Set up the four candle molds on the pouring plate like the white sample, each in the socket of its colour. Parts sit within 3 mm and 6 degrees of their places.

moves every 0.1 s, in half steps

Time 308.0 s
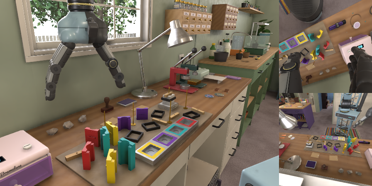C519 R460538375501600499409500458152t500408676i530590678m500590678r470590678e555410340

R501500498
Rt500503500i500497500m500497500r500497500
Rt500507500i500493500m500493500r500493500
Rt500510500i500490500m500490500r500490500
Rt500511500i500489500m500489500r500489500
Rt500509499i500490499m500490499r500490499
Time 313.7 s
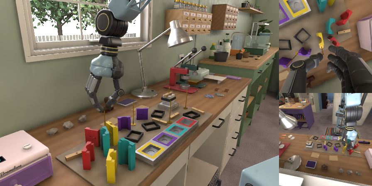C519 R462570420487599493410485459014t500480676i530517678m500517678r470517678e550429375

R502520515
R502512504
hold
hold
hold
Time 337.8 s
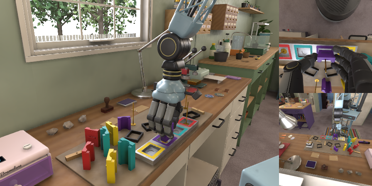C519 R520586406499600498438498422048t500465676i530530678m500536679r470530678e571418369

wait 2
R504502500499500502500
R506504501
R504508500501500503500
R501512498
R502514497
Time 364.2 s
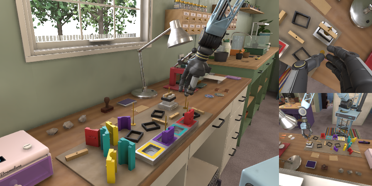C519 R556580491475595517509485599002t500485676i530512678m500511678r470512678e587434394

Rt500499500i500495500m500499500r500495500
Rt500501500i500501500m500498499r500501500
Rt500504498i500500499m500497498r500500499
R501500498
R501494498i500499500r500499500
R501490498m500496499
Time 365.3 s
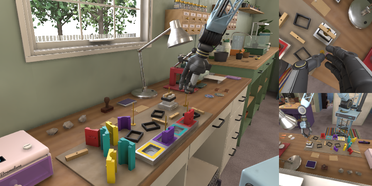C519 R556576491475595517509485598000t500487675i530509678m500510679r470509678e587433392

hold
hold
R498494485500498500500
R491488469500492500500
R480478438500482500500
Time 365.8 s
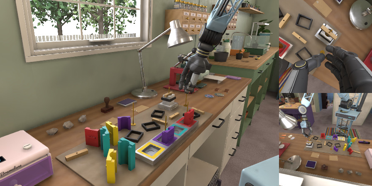C519 R555575489475595516507485599000t500487675i530509678m500510679r470509678e587431390

R472472416500474500500
R467466402500472500500
R464462399500470500500
R462460398498470499500
R464460399498470499500
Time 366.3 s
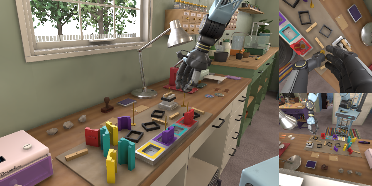C519 R547567466472595511483484597000t500487675i530509678m500510679r470509678e589420376

R464464399497470501500
R465468401497470501500
R465476401497470501500
R464484399499470502500
R465510401499470502500
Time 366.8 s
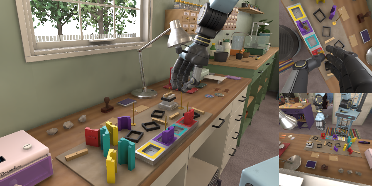C519 R539560443471596504461485591000t500487675i530509678m500510679r470509678e590411361

R467536406498470499500
R473558426498476499500
R481566451497484501500
R496556476499494502500
R500540493
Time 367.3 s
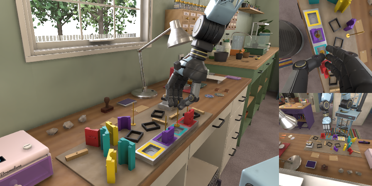C519 R532572425471596497444485581000t500487675i530509678m500510679r470509678e589413365

R499524497
R499520497m500495498
R501514498
R501508498
hold
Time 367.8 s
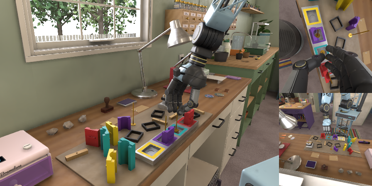C519 R532576425470595497444485582000t500487675i530509678m500510679r470509678e589415368

hold
hold
hold
hold
R504502498
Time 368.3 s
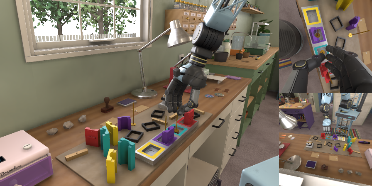C519 R532576425470595497444485582000t500487675i530509678m500510679r470509678e589415368

hold
R502504497
R502506497
R502506497
R501506498
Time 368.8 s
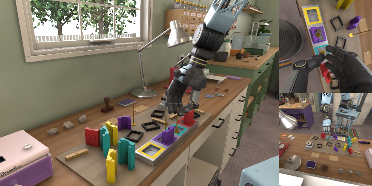C519 R532577425470595497444485582000t500487675i530509678m500510679r470509678e589415369

hold
R501504498
hold
hold
hold
hold
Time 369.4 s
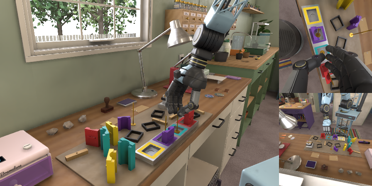C519 R532577425470595497444485582000t500487675i530509678m500510679r470509678e589415369

hold
R501500498
hold
R501500498502500504500
R504500498
R504500498502500504500
R501502498
hold
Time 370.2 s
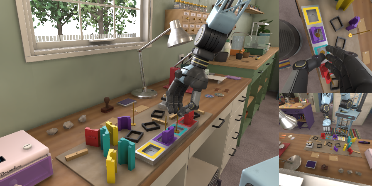C519 R532577425468595499444482581000t500487675i530509678m500510679r470509678e592415369

R503506499
hold
R501506498
hold
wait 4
R501498498
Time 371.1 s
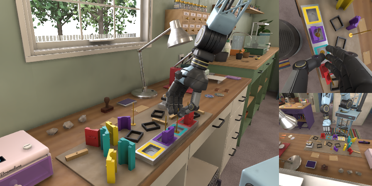C519 R533578425468595499445482581000t500487675i530509678m500510679r470509678e592416370

R501496498
R502496497
hold
hold
R501502498
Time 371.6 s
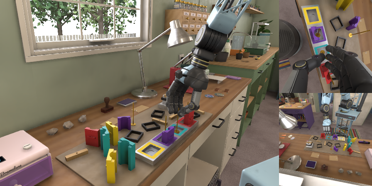C519 R533577425468595499445482581000t500487675i530509678m500510679r470509678e592415369

R501504498
R501506498
hold
R502504497
hold
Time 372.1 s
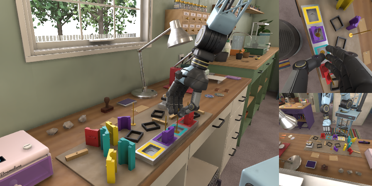C519 R533578425468595499445482581000t500487675i530509678m500510679r470509678e592416370

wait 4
Rt500501500m500497499
Rt500501500m500499500
R501504498t500499500i500501500m500501500r500501500
Rt500499500
Rt500498500i500502500m500501500r500502500
Rt500498500i500502500m500501500r500502500
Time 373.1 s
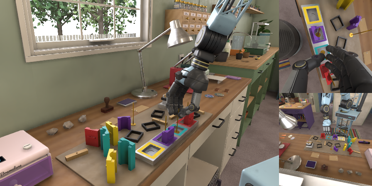C519 R533578424468595499445483581002t500486675i530509678m500512679r470509678e592416370

Rt500495500i500506500m500505500r500506500
Rt500495500i500507500m500506499r500507500
hold
hold
Rm500501500
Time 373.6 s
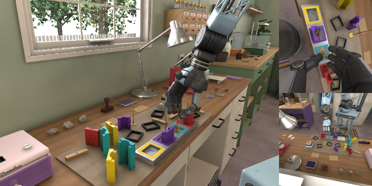C519 R533578424468595499445483581014t500481675i530517678m500518678r470517678e592416370

R501500498
R501492498
R501478498
R494460499
R483448501
R461448506
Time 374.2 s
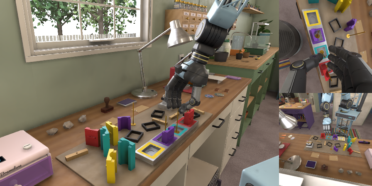C519 R531571425468595499445482581014t500480675i530517678m500518678r470517678e591413365

R437458510
R430476510
R445496508
R472508504
R490508501
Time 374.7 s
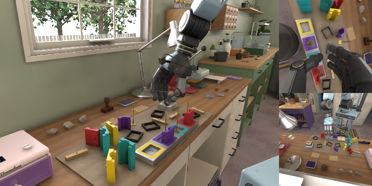C519 R519566427469595498444483581014t500480675i530517678m500518678r470517678e584413364

R498504499501500503500
hold
hold
hold
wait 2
Ri500501501r500501501
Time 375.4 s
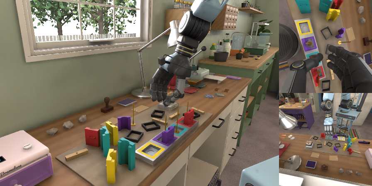C519 R518567427467595499445482581014t500480675i530517678m500518678r470517678e585413364

Rt500489504i500516505m500510503r500516505
Rt500469508i500553506m500534507r500553506
Rt500442505i500584492m500558504r500584492
Rt500437497i500587477m500561497r500587477
Rt500452493m500543493
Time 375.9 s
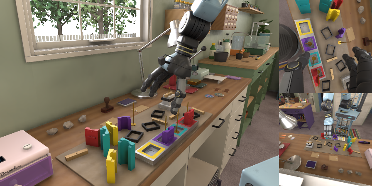C519 R518567427467595499445482581111t500435683i530593677m500569684r470593677e585413364

Rt500474493i500528483r500528483
Rt500488496i500512490m500508497r500512490
Rt500494498
Rt500499499m500500499
R494500499501494498500t500504500m500495500
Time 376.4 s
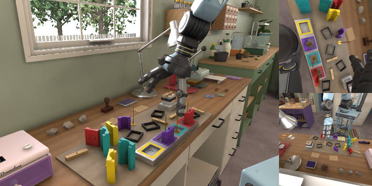C519 R518567427467595499445482581152t500408676i530624657m500590678r470624657e585413364

R486500500500488496500t500508500m500492500
R469500504500476493500t500510499m500490500
R457504508502464489500t500510499m500490500
R450510509503458488500t500509499m500490499
R448514508505458489500t500507500m500489500
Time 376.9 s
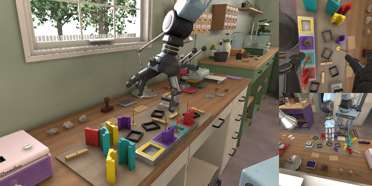C519 R510567429475597493426486566130t500422676i530624657m500575678r470624657e578416369

R449520506506458490500t500506500m500489500
R449526506506458490500t500506500m500489500
R448530508506458490500t500507500m500489500
R448532508508458491500t500508500m500489500
R451532507508458491500t500508500m500488500
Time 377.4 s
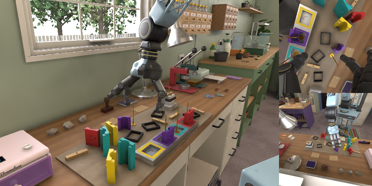C519 R496574431488599491405491530102t500432676i530624657m500557678r470624657e566424377

R450532504510458492500t500509500m500488500
R449530506510458492500t500509500m500488500
R449528506511458493500t500509500m500489500
R449524506511458493500t500509500m500495500
R452520505512460496500t500509500m500496500
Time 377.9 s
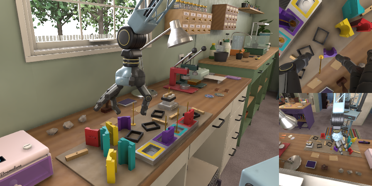C519 R483581433497600496400497493076t500443676i530624657m500543678r470624657e554432381

R463516503509470496500t500509500
R478512501506482499500t500509500
R491508499503492499500t500505500
R498506499502496501500t500502499i500498502m500494499r500498502
Ri500501500m500499500r500501500
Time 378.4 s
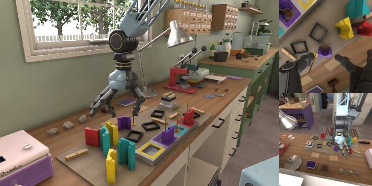C519 R479584434498600499402498481064t500452676i530624657m500539678r470624657e549435382

Rt500504500
R503500499t500502500i500501500m500499500r500501500
Rt500505500i500495505m500495499r500495505
Rt500502500i500499500m500501500r500499500
Rt500503500m500503500
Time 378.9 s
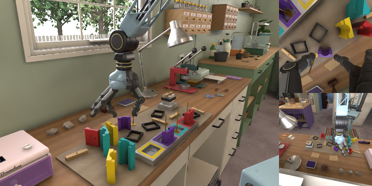C519 R479584434498600499402498481059t500455676i530622659m500538678r470622659e550435382

Ri500503497r500503497
hold
hold
R501508498
R503518499
R503530499
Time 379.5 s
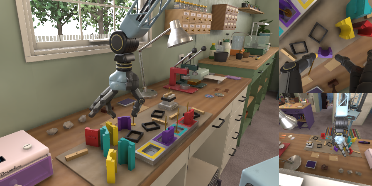C519 R479585434498600499402498481061t500456676i530625656m500541678r470625656e549436382

R502534501
R501532498
R501526498t500502500m500499500
R501514498t500505500m500495500
R501506498t500505500
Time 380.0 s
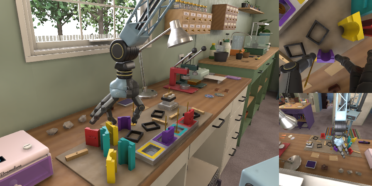C519 R480592434498600499402498481059t500458676i530625656m500540678r470625656e547439385

R501504498t500505500m500495500
Rt500505500m500495500
Rt500503500i500499501m500497500r500499501
Rt500505499i500494505m500493499r500494505
Rt500505498i500493506m500492498r500493506
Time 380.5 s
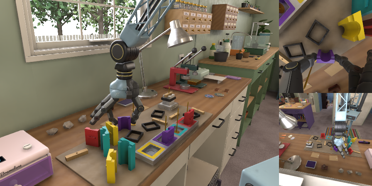C519 R480593434498600499402498481049t500462676i530624658m500535678r470624658e547440385

Rt500506498i500493506m500491498r500493506
Rt500506499i500492506r500492506
R501490498i500492506r500492506
R501470498i500492506r500492506
R507446493502496501500i500492505r500492505
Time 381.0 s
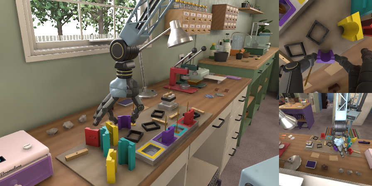C519 R480590434498600499402498481048t500463676i530612667m500534678r470612667e548438384

R518426486502490501500i500492505r500492505
R542424470500478500500i500492505r500492505
R571432455498462499500i500492504r500492504
R589460440498450499500
R597492436498444499500
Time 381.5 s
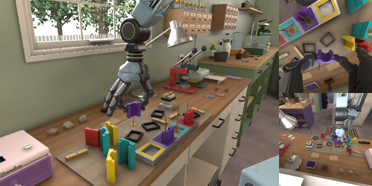C519 R492574426498600500409498458048t500463676i530600674m500534678r470600674e562425375

R596522433498444499500i500497501r500497501
R595540435498444499500
R583544443498454499500
R560542460500468500500
R531534477500482500500
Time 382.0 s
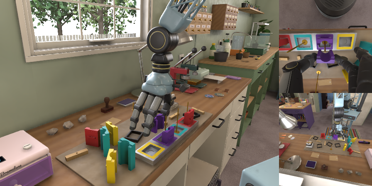C519 R512581413498600499433498426048t500463676i530597675m500534678r470597675e574420373

R514524490
R502512497498498499500
R501506498
hold
hold
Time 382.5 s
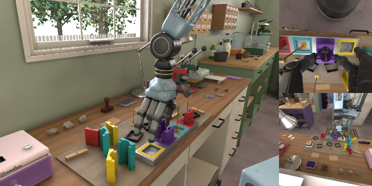C519 R514585411499600498437498422048t500463676i530597675m500534678r470597675e573421375

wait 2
R508502495
R511502493
R513504491
R507506493
R503510495
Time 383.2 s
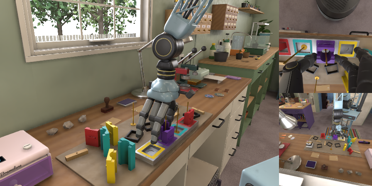C519 R516586410499600498437498422048t500463676i530597675m500534678r470597675e574421375

R502512497
R501514498
R501514498
R500514500
R501510498
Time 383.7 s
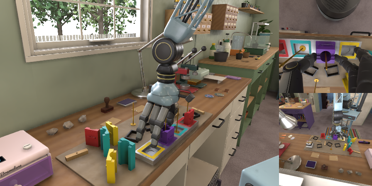C519 R516589410499600498437498422048t500463676i530597675m500534678r470597675e572423377

R501506498
R501502498
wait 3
Rt500503499m500496499
Rt500499500m500499500
Rm500501500
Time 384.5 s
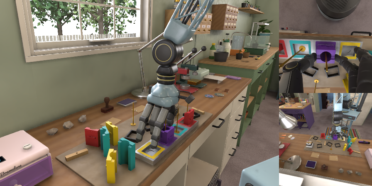C519 R516590410499600498437498422048t500463676i530597675m500535678r470597675e572423377

Rt500499500
R501502498t500499500m500501500
Rm500501500
Rt500496500m500504500
hold
Ri500506497r500506497
Ri500515492r500515492
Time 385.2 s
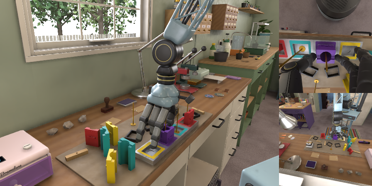C519 R516590410499600498437498422058t500458676i530600674m500539678r470600674e572423377

Ri500517490r500517490
R501500498i500516490r500516490
R501492498i500513490r500513490
R501482498i500510492r500510492
R501466498i500507494r500507494
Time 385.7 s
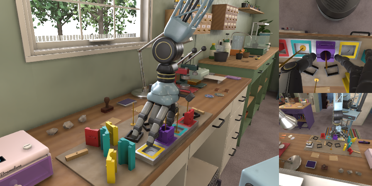C519 R516589410499600498437498422058t500458676i530620660m500539678r470620660e573422376

R501452498
R497444505499500502500t500504500m500497500
R487440518499502502500t500507500i500501499m500493500r500501499
R470448540498504503500t500510500m500490500
R447458566496506502500t500512500m500489500
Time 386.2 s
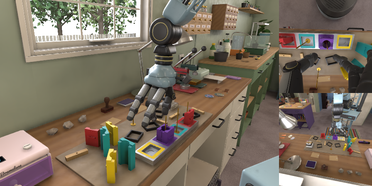C519 R512574415497600497436496423044t500465676i530624657m500532678r470624657e578418371

R433474585495508504500t500512500m500488500
R426490595495510504500t500512500m500488500
R427500594494510506500t500501500m500498500
R428502592496510507500t500505499i500497503m500494498r500497503
R438502579497508505500t500502500i500501500m500498500r500501500
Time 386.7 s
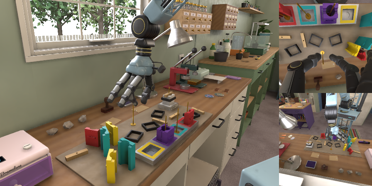C519 R493572438493599492430489429023t500475676i530623658m500521677r470623658e574430386

R456500555t500505500m500496500
R475502529501502503500t500504500m500497501
Ri500499501m500497499r500499501
Rt500501500i500499500m500500501r500499500
Rt500501500i500499500m500499500
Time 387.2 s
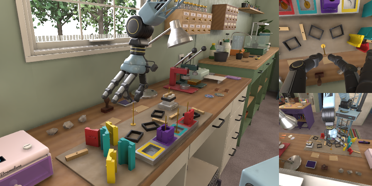C519 R489572444492599492429488430016t500479676i530624658m500518678r470623658e571435391

Rt500504499i500497503m500495499r500497503
Rt500501500i500501499m500499500r500501499
hold
R501500498
hold
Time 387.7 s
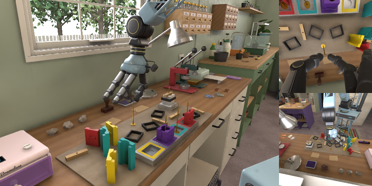C519 R489572444491599492429488430013t500481676i530619662m500517678r470619662e571435391

Ri500503497r500503497
Ri500503497r500503497
Ri500503497r500503497
R501508498i500506494r500506494
R499516497i500507494r500507494
R499526497499500497500
R499528497
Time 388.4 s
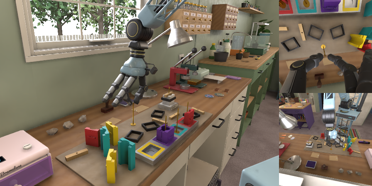C519 R489574444492599492429489430013t500481676i530621660m500517678r470621660e570436392

R499528497
R501522498t500501500m500499500
R501514498t500504500m500495500
R501506498
Rt500504500m500495500
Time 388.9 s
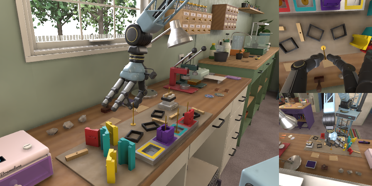C519 R488579444493599492429489430006t500484676i530624658m500513678r470624658e568438394

R501502498t500504500m500495500
Rt500504500m500495500
R501502498t500504500m500495500
Rt500501499m500497498
Rt500502499i500497502m500494497r500497502
Ri500494505r500494505
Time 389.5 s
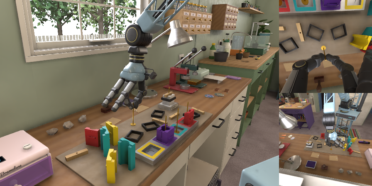C519 R488579444493599492429489430001t500486676i530623659m500510678r470623659e568439394

R504494490t500505499i500494505m500493498r500494505
R508482476i500497503r500497503
R516468448
R525458414
R533456391t500504498i500499501r500499500
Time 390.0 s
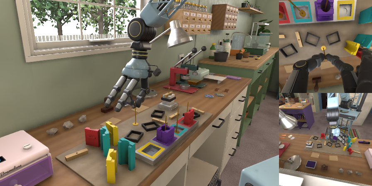C519 R492573432493599492429489430000t500487676i530615665m500510679r470615665e571431387

R535462383i500498502m500493497r500498502
R537476384r500496503
R536488386i500499500r500495503
R535500383r500498501
R534510382r500499500
